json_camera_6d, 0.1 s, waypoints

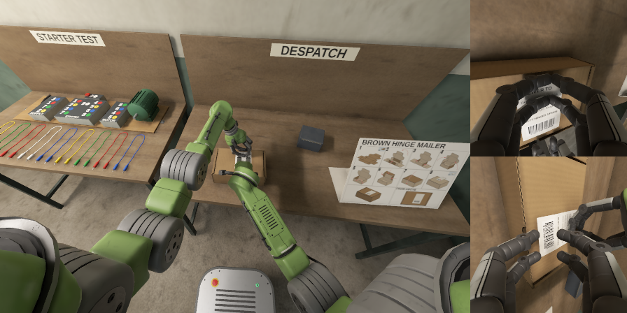R 35 55 772, 4 -8 100, 4 -100 -8, 23, tips 18 -20 147, 18 19 147, -18 20 147, -18 -20 147. L 48 -20 854, 41 59 70, 91 -20 -36, 0, tips 18 9 145, 18 -3 143, -18 -4 143, -18 8 146. Base. Camera 1561, 0 -61 -79
{"right": {"position": [0.035, 0.055, 0.772], "rotation": [-0.998, -0.047, 0.034, 0.044, -0.995, -0.085], "gripper": 0.023, "thumb": [0.018, -0.020, 0.147], "index": [0.018, 0.019, 0.147], "middle": [-0.018, 0.020, 0.147], "ring": [-0.018, -0.020, 0.147]}, "left": {"position": [0.048, -0.020, 0.854], "rotation": [0.074, -0.783, 0.617, 0.910, -0.201, -0.364], "gripper": 0.000, "thumb": [0.018, 0.009, 0.145], "index": [0.018, -0.003, 0.143], "middle": [-0.018, -0.004, 0.143], "ring": [-0.018, 0.008, 0.146]}, "base": [0.000, 0.000, 0.000]}

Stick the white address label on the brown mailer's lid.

{"right": {"position": [0.035, 0.056, 0.770], "rotation": [-0.998, -0.055, 0.033, 0.051, -0.994, -0.092], "gripper": 0.023, "thumb": [0.018, -0.020, 0.147], "index": [0.018, 0.020, 0.147], "middle": [-0.018, 0.020, 0.147], "ring": [-0.018, -0.020, 0.147]}, "left": {"position": [0.046, -0.015, 0.859], "rotation": [0.081, -0.778, 0.623, 0.911, -0.196, -0.363], "gripper": 0.000, "thumb": [0.018, 0.007, 0.144], "index": [0.018, -0.008, 0.145], "middle": [-0.018, -0.005, 0.145], "ring": [-0.018, 0.005, 0.145]}, "base": [0.000, 0.000, 0.000]}
